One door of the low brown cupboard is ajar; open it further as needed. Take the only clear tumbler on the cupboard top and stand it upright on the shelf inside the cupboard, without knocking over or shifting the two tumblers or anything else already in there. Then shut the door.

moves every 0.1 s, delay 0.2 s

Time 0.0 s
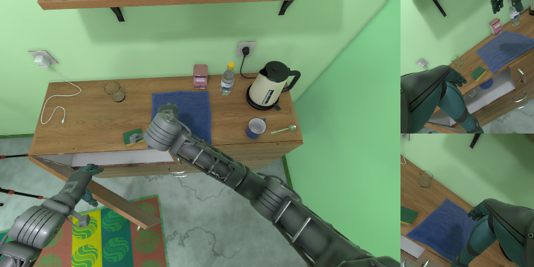C569 R472653318500600500493500600096t515488623i521606624m504606625r487607622e551634254 L412663265500600500508500400096t515512623i521394624m504394625r487393622e384601155

hold
B501500503
B502500513
B504500525
B506500538
B508499550
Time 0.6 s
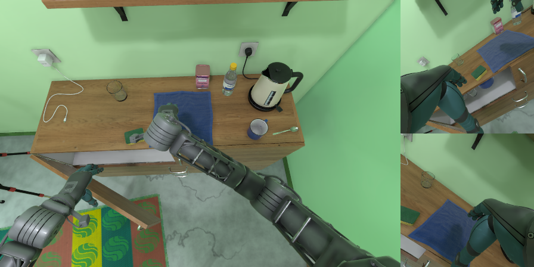C569 R472653318500600500493500600096t515488623i521606624m504606625r487607622e551634254 L412663265500600500508500400096t515512623i521394624m504394625r487393622e384601156

B510499560
B511499567
B512498573
B513497577
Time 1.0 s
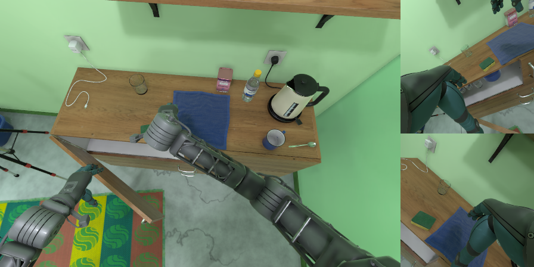C569 R472653318500600500493500600096t515488623i521606624m504606625r487607622e552634252 L412663265501600500508500400096t515512623i521394624m504394625r487393622e383601158

B513496578
B513496577
B512495574
B510495569
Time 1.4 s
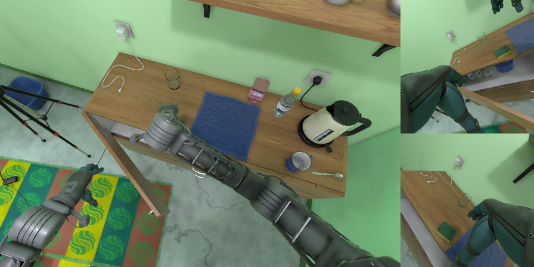C569 R472653318500600500493500600096t515488623i521606624m504606625r487607622e552634252 L412663265501600500508500400096t515512623i521394624m504394625r487393622e383601158

B509495562
B507496553
B506496542
B504497530
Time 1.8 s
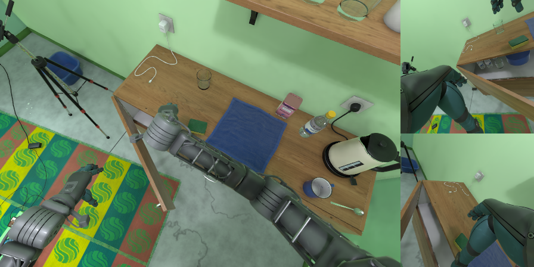C569 R472653318500600500493500600096t515488623i521606624m504606625r487607622e551634254 L412663265501600500508500400096t515512623i521394624m504394625r487393622e384601155

B502498518
hold
hold
hold
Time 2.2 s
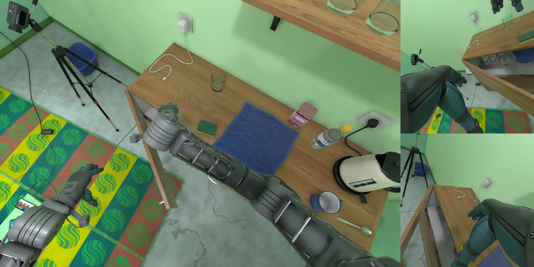C569 R472653318500600500493500600096t515488623i521606624m504606625r487607622e551634254 L412663265501600500508500400096t515512623i521394624m504394625r487393622e384601156

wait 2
R500501500 L500501500
R500504500e500504500 L500504500e500504500
R500509500e500509500 L500508500e500509500
R500514500e500514500 L500513500e500514500
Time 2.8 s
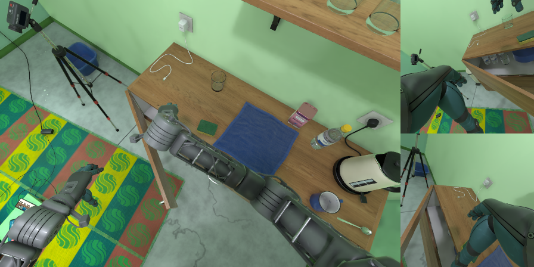C569 R472653318500600500493500600096t515488623i521606624m504606625r487607622e551634254 L412663265500600500508500400096t515512623i521394624m504394625r487393622e384601155

R500518500e500518500 L500518500e500518500
R500522500e500521500 L500523500e500521500
R500526500e501523499 L500527500e501523500
R500525500e501522499 L500526500e501523500
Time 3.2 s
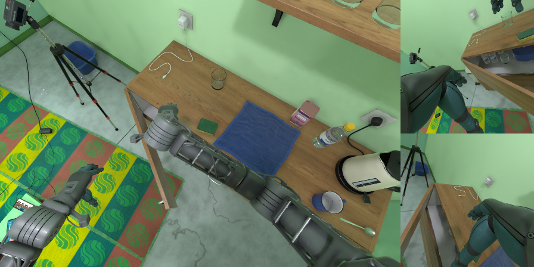C569 R472653318500600500493500600096t515488623i521606624m504606625r487607622e551634254 L412664265500600500508500400096t515512623i521394624m504394625r487393622e384602155

R500523500e500522499 L500522500e501522500
R500521500e500521500 L500520500e500521500
R500521500e500521500 L500521500e500521500
R500519500e500521500 L500520500e500520500
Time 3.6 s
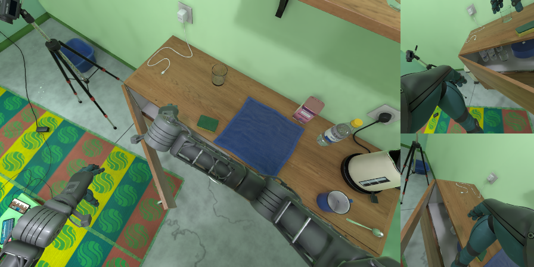C569 R472655318500600500493500600096t515488623i521606624m504606625r487607622e551635254 L412665265501600500508500400096t515512623i521394624m504394625r487393622e385602155

R500520500e500521500 L500521500e500520500
R500520500e500521500 L500520500e500520500
R500521500e500521500 L500521500e500521500
R500520500e500521500 L500520500e500521500
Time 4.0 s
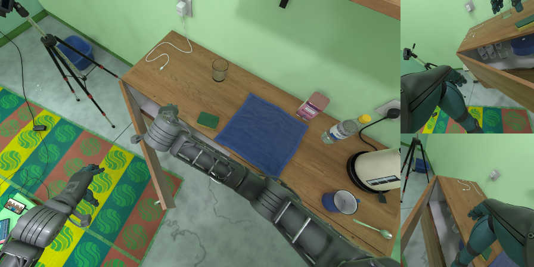C569 R472655318500600500493500600096t515488623i521606624m504606625r487607622e551635254 L412665265500600500508500400096t515512623i521394624m504394625r487393622e384602155

R500521500e500521500 L500521500e500521500
R500520500e500521500 L500520500e500520499
R500521500e500521500 L500520500e500520500
R500520500e500521500 L500520500e500520500
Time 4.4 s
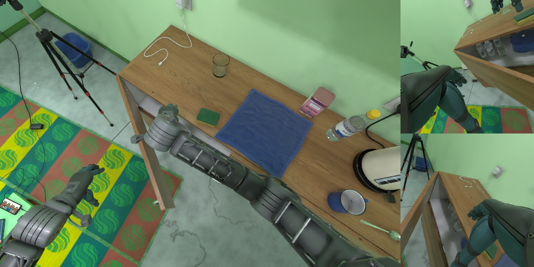C569 R472655318500600500493500600096t515488623i521606624m504606625r487607622e551635254 L412665265500600500508500400096t515512623i521394624m504394625r487393622e384602156

R500520500e500521500 L500521500e500521500
R500521500e500521500 L500521500e500521500
R500521500e501521500 L500521500e500521500
R500521500e501521500 L500521500e500521500
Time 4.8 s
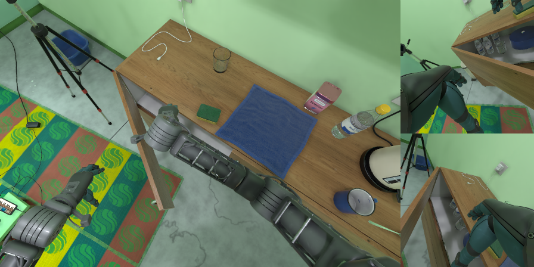C569 R472654318500600500493500600096t515488623i521606624m504606625r487607622e551636254 L412665265500600500508500400096t515512623i521394624m504394625r487393622e384603156

R500520500e500521500 L500520500e500521499
R500520500e500521500 L500520500e500520499
R500517500e500520501 L500517500e499519499
R500513500e499518502 L500513500e499517500
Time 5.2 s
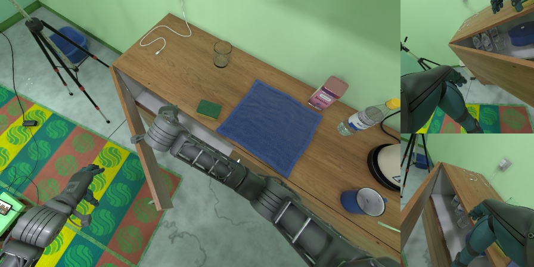C569 R472655318500600500493500600096t515488623i521606624m504606625r487607622e551635254 L412665265500600500508500400096t515512623i521394624m504394625r487393622e384602155

R500507500e499511501 L500508500e499510500
R500503500 Le500504500
hold
hold
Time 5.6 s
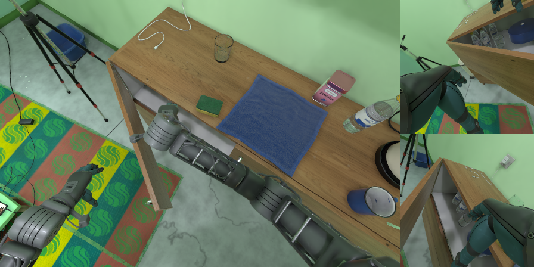C569 R472653318500600500493500600096t515488623i521606624m504606625r487607622e551634254 L412663265500600500508500400096t515512623i521394624m504394625r487393622e384601155

hold
R505499506501502502500e507497507 L497499507499499497500e501507505
R511496514502505503500e514495512 L493498515498499494500e500513511
R520493525503509505500e516495511 L489496526498498491500
R525491532504512508500 L486495533497497488500
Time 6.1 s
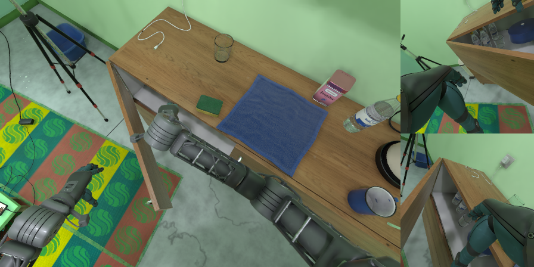C569 R473653319499600500494500600096t515488623i521606624m504606625r487607622e552634255 L411663266502600499508499400096t515512623i521394624m504394625r487393622e384603156

R528490536504514510500 L482494539496497486500
R531489538505515510500e521494511 L481494543495497485500
R532489540505515509500e523490516 L481494545495497484500
R533488541505515509500e524487517 L482494545496496483500
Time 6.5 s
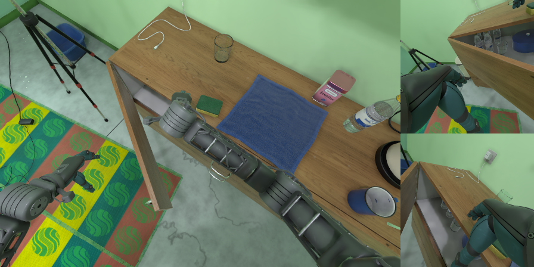C569 R482649331489599506510495599096t515488623i521606624m504606625r487607622e558633258 L406661279518598495511493401096t515512623i521394624m504394625r487393622e377605169

R532489540505515510500e520488514 L481494543496496483500e490501543
R532490538505515510500e520486514 L481494541496496484500e496507542
R532490539505515510500e515488511 L483495538496497486500
R532488540505515510500e509491508 L486496533497497488500
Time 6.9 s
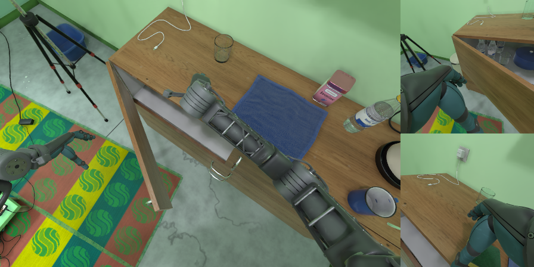C569 R494644347479597516530491595096t515488623i521606624m504606625r487607622e568628265 L400659295539592490513484402096t515512623i521394624m504394625r487393622e370603188

R531489539505515509500e503494506 L490497524498498491500
R531490538505515509500e500494507 L494498515499498495500
R530490538506515510500e500492508 L497499507499499498500
R531489539506515510500e506485513
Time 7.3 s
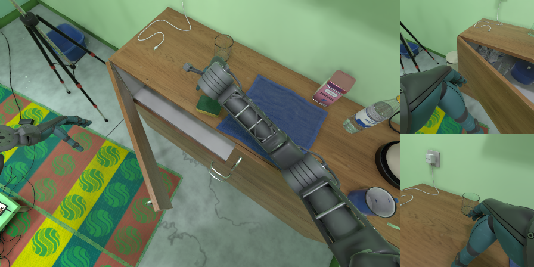C569 R509639366470591530554491584096t515488623i521606624m504606625r487607622e572624269 L393656311558581487513475404096t515512623i521394624m504394625r487393622e371608203

R531489539505515509500e504483515
R531489539505515509500e498485513 L501500500501500500500
R527491535505514509500e494487511
R523491530504512508500
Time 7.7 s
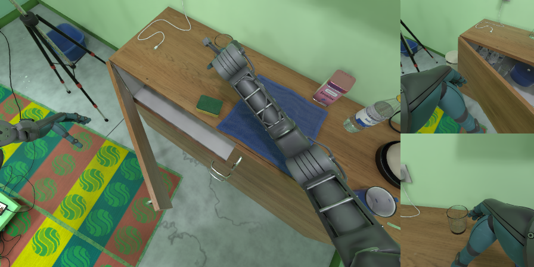C569 R520635381466584542570494571096t515488623i521606624m504606625r487607622e573618274 L393656313559579486513474404096t515512623i521394624m504394625r487393622e372609205

R517494522503509505500
R512496514502506503500
R506498506
hold
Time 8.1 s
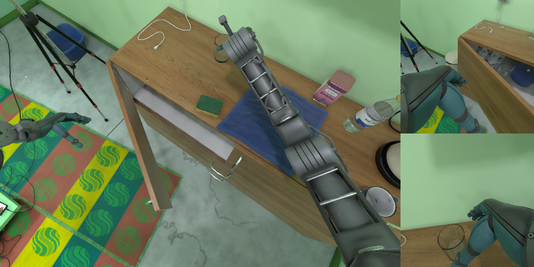C569 R532630397465577554583500555096t515488623i521606624m504606625r487607622e571613278 L393656313559579487513475404096t515512623i521394624m504394625r487393622e372609205

R499501500
hold
R499501501
R498506504
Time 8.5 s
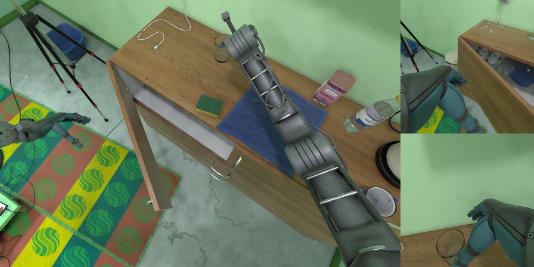C569 R533630398465576555585500553096t515488623i521606624m504606625r487607622e570612279 L393656313559579487513475404096t515512623i521394624m504394625r487393622e372609205

R496512508
R494517511
R493519513
R493520513
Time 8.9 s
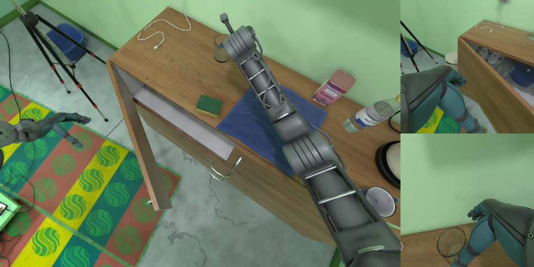C569 R532632400465576555585500553096t515488623i521606624m504606625r487607622e568611279 L393656313559579487513475404096t515512623i521394624m504394625r487393622e371609205

R494521514
R494521515
R493520514
R493516511
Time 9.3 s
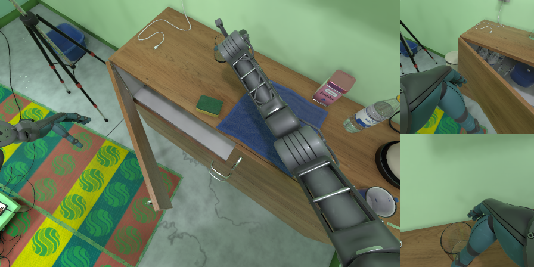C569 R529641406465576555585500553096t515488623i521606624m504606625r487607622e561608282 L393656313559580487513475404096t515512623i521394624m504394625r487393622e372609205

R496512507
R499506503
R501502501
hold
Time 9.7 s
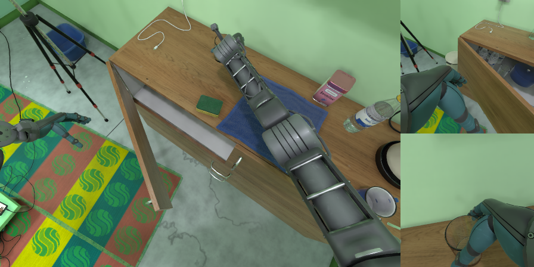C569 R527648410465576555585500553096t515488623i521606624m504606625r487607622e552599285 L393656313559580487513475404096t515512623i521394624m504394625r487393622e372609205

hold
Ri500495501m500495500r500495500
R500500500
Ri500493501m500495500r500495500
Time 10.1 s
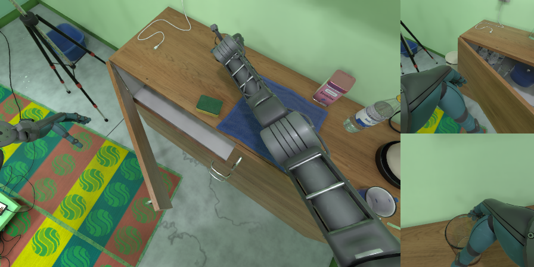C569 R527649411465576555585500553096t515488623i521606624m504606625r487607622e551598285 L393656313559579487513475404096t515512623i521394624m504394625r487393622e372609205

Ri500494500m500495500r500495500
Ri500495500m500495500r500495500
Ri500496500m500495500r500495500
Ri500495500m500495500r500495500
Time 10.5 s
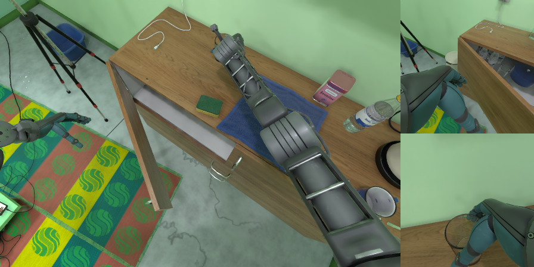C569 R527649411465576555585500553095t515488623i521596626m504599625r488599622e551598285 L393656313559579487513475404096t515512623i521394624m504394625r487393622e372609205

Ri500495500m500495500r500495500
Ri500496500m500495500r500495500
Ri500495500m500495500r500495500
Ri500495500m500495500r500495500
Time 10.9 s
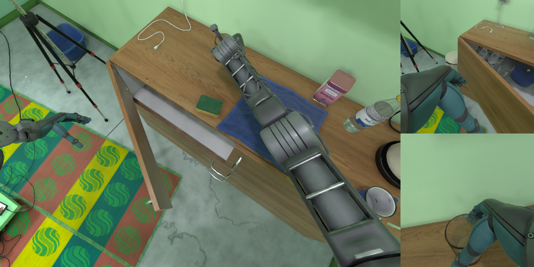C569 R527649411465576555585500553089t515488623i521591625m504593625r488593622e551598285 L393656313559579487513475404096t515512623i521394624m504394625r487393622e372609205

Ri500495500m500495500r500495500
Ri500501500m500495500r500495500
Ri500501500m500495500r500495500
Rm500495500r500495500
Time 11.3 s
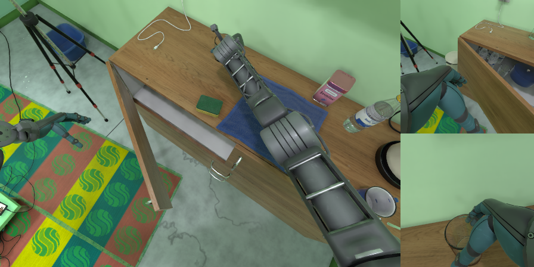C569 R527649411465576555585500553084t515488623i521586625m504587625r488587622e551598285 L393656313559579487513475404096t515512623i521394624m504394625r487393622e372609205

Rt500520504i500491500m500497499
Rt501537505i500482499m500493499
Rt502549501i499476497m500488498
R501499500t502540499i499474496m500484497r500493499
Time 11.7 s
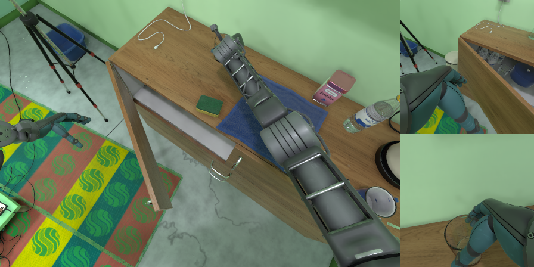C569 R527648411465576555585500553081t515490624i521586626m504585625r488582622e551598285 L393656313559579487513475404096t515512623i521394624m504394625r487393622e372609205

R501492500500499500500r500493499
R500482500500497500500t500535499i499472496e516506499
R497471498501494500500e523510498
R494467493500491500500
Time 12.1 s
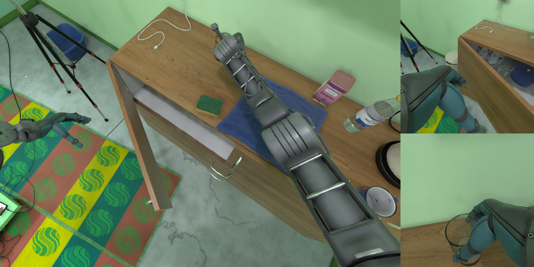C569 R527648411465576555585500553069t516502626i521587626m503586626r487581621e552599285 L393656313559580487513475404096t515512623i521394624m504394625r487393622e372609205

R485474484500490501500
R477485474500490501500t499535499r501495500
R470494466500490500500
R465497461500489500500
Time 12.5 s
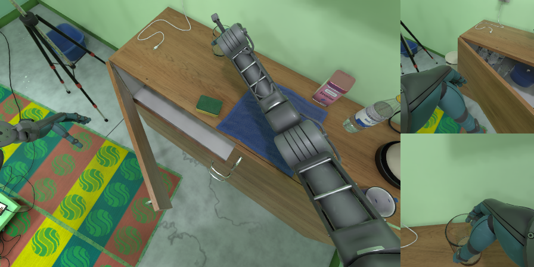C569 R522635406458575551577500564070t516502626i521587626m503586626r487581621e561605283 L393656313559579487513475404096t515512623i521394624m504394625r487393622e371609205

R463499460500489500500
R463499460500489500500e508518486
R464499460500489501500e507515488
R464499460500489501500t498534499m501484497r501496500e504514488
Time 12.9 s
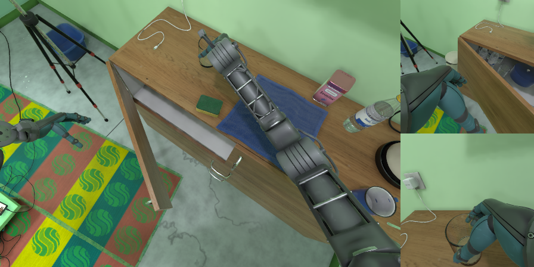C569 R508635389451576544566500575070t515502626i521587626m503586626r487581622e566615277 L393656313559579487513475404096t515512623i521394624m504394625r487393622e372609205

R463499460500489500500e501513489
R463499460500489500500
R464499461500489500500r501494499
R464499461500489500500
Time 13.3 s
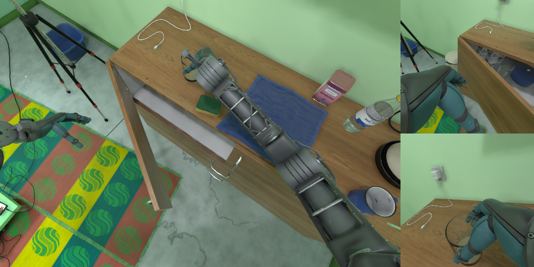C569 R494634374446575537555500583070t514502626i521587626m503586626r487581622e568622272 L393656313559579487513475404096t515512623i521394624m504394625r487393622e372609205

R463499460500489500500
R463499460499489501500e495506493
R464499460499489500500
R465500461500489500500
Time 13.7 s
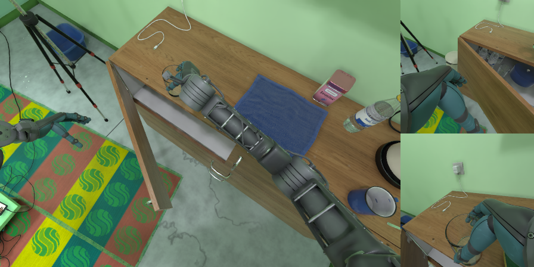C569 R476634354440575526540499592070t514502626i521586626m504586626r487581622e566626267 L393656313559579487513475404096t515512623i521394624m504394625r487393622e371609205

R467504460500488500500
R473510460500489500500
R485519463500496500500e501512484
R497529467500505500500e504516478
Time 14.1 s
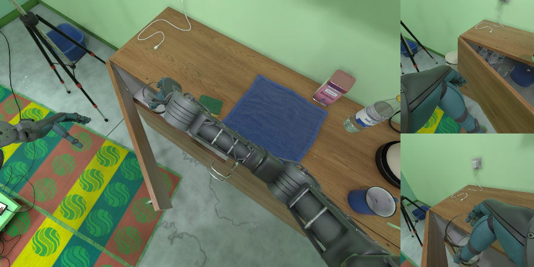C569 R462636337436576516524500597070t514502626i521586626m504586626r487581622e563629264 L393656313559580487513475404096t515512623i521394624m504394625r487393622e372609205

R510538473500511501500e508519472
R519543477500513501500e511520468
R524546480499513500500e513517468 L500500500
R524546481499513500500e512515469
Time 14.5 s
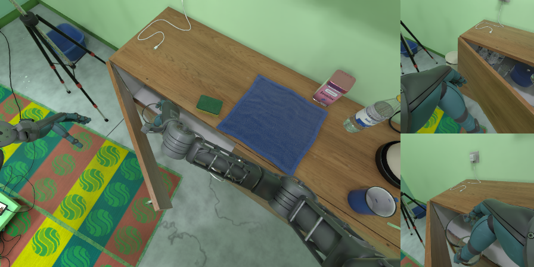C569 R462649324438575521532499595070t514502626i521586626m504586626r487581622e564635255 L393656313559579487513475404096t515512623i521394624m504394625r487393622e372609205

R524546482500513500500t500533499m501484497r501495500e511513470
R523546482500513500500e509511471
R523545482500513500500e507508472
R524545482500513500500e505507474
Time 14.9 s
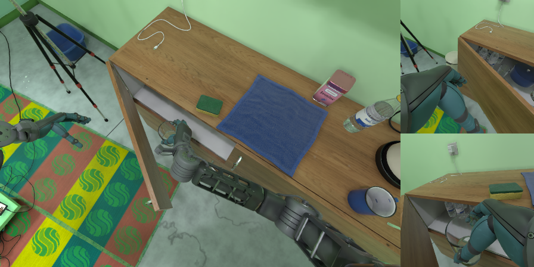C569 R471666317442575531547500588070t514502626i521586626m504586626r487581622e569642241 L393656313559579487513475404096t515512623i521394624m504394625r487393622e372609205

R524545481500513500500e504506475
R523545481500512500500e501505477
R521541483500511500500e499504481
R518535486499510500500e498503485
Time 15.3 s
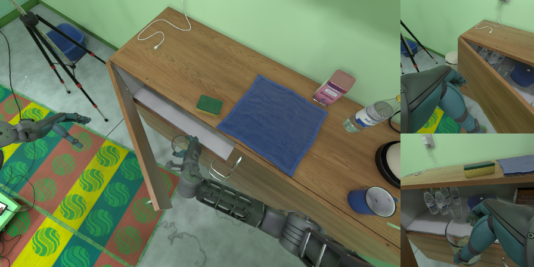C569 R482686309449575542563500578070t514502626i521586626m504586626r487581622e572645230 L393656313559579487513475404096t515512623i521394624m504394625r487393622e372609205

R514526490499508500500e497502490
R509516494500505500500
R504507497
R501502499
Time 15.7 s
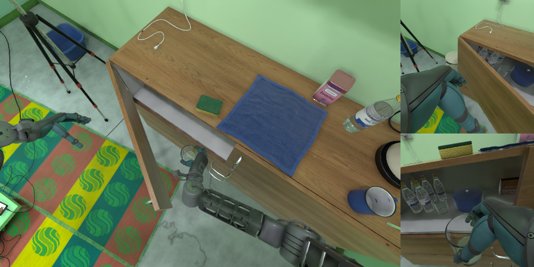C569 R490702303456575549574500567070t514502626i521586626m504586626r487581622e571647223 L393656313559579487513475404096t515512623i521394624m504394625r487393622e372609205

hold
hold
R505501507500503500500t501533500
R510504514500506500500
R517508523500509500500
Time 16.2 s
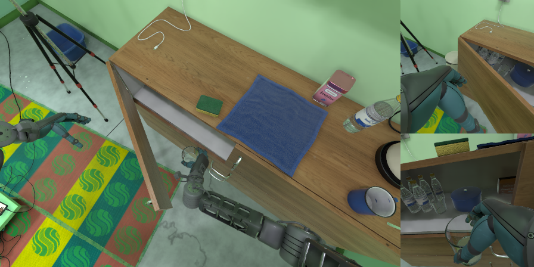C569 R491704303456575549575500566070t514502626i521586626m504586626r487581622e571647223 L393656313559579487513475404096t515512623i521394624m504394625r487393622e372609205

R522511530500512500500
R526513536500514500500r501497500
R528514538500515500500e485497521
R529514539499516500500
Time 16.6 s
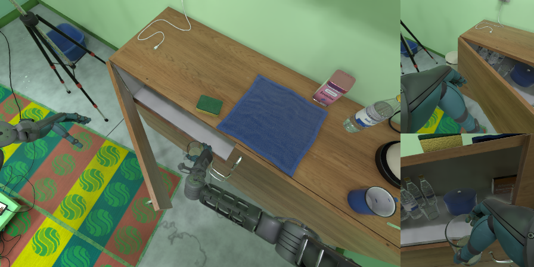C569 R496706310461575554581500559070t515501626i521586626m504586626r487581622e568647225 L393656313559580487513475404096t515512623i521394624m504394625r487393622e372609205

R529513539500516499500r500495500
R526513536500514500500
R522513530500512500500
R516512521500509500500r501498500
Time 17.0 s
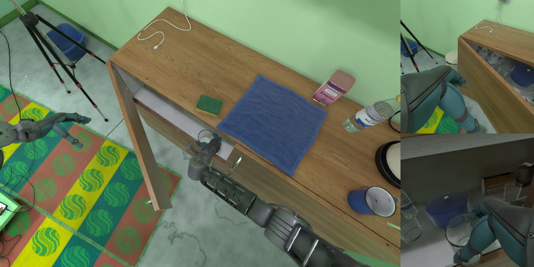C569 R510713328476575561593500536070t515501626i521586626m504586626r487581622e561644235 L393656313559580487513475404096t515512623i521394624m504394625r487393622e371609205

R509512512500506500500e487491519
R503513505e490492516
R501512502r501496500e491494512
R501510500e493496508
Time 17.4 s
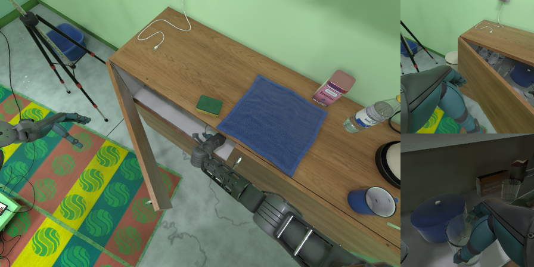C569 R517718338484575564597500524070t515501626i521586626m504586626r487581622e553640243 L393656313559580487513475404096t515512623i521394624m504394625r487393622e372609205

R501508500e496497506
R500507500e495497506
R500507500e494497505
R501506499499500500500e496498504
